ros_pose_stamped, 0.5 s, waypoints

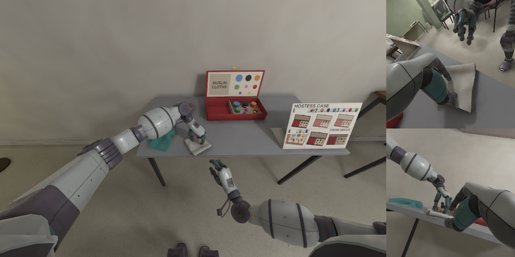R 465 -108 36, 77 44 -46, 52 0 86, 14, tips 22 34 153, 23 82 155, 9 54 93. L 651 -26 23, 0 0 -100, 41 91 0, 24, tips 21 -27 153, 22 -89 155, 9 -54 93. Base. Head 0 48. Camera 126 0 732, 67 0 -74, 0 -100 0
right_pose: {position: {x: 0.4645, y: -0.1085, z: 0.0360}, orientation: {x: 0.522, y: 0.677, z: 0.479, w: 0.200}}
right_gripper: {position: 0.0143}
right_thumb: {thumb_x: 0.0216, thumb_y: 0.0337, thumb_z: 0.1533}
right_index: {index_x: 0.0232, index_y: 0.0825, index_z: 0.1546}
right_middle: {middle_x: 0.0089, middle_y: 0.0544, middle_z: 0.0926}
left_pose: {position: {x: 0.6512, y: -0.0259, z: 0.0228}, orientation: {x: -0.208, y: -0.978, z: -0.002, w: 0.001}}
left_gripper: {position: 0.0245}
left_thumb: {thumb_x: 0.0214, thumb_y: -0.0271, thumb_z: 0.1532}
left_index: {index_x: 0.0219, index_y: -0.0895, index_z: 0.1547}
left_middle: {middle_x: 0.0088, middle_y: -0.0545, middle_z: 0.0928}
base: {forward: 0.0000, left: 0.0000, turn_left: 0.000}
head: {pan: 0.000, tilt: 0.837}

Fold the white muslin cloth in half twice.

right_pose: {position: {x: 0.4649, y: -0.1085, z: 0.0355}, orientation: {x: 0.523, y: 0.677, z: 0.479, w: 0.200}}
right_gripper: {position: 0.0145}
right_thumb: {thumb_x: 0.0210, thumb_y: 0.0334, thumb_z: 0.1525}
right_index: {index_x: 0.0231, index_y: 0.0823, index_z: 0.1546}
right_middle: {middle_x: 0.0088, middle_y: 0.0542, middle_z: 0.0922}
left_pose: {position: {x: 0.6563, y: -0.0237, z: 0.0185}, orientation: {x: -0.033, y: -0.999, z: -0.001, w: 0.000}}
left_gripper: {position: 0.0262}
left_thumb: {thumb_x: 0.0229, thumb_y: -0.0261, thumb_z: 0.1533}
left_index: {index_x: 0.0220, index_y: -0.0900, index_z: 0.1548}
left_middle: {middle_x: 0.0087, middle_y: -0.0542, middle_z: 0.0926}
base: {forward: -0.0002, left: 0.0000, turn_left: 0.000}
head: {pan: 0.002, tilt: 0.836}
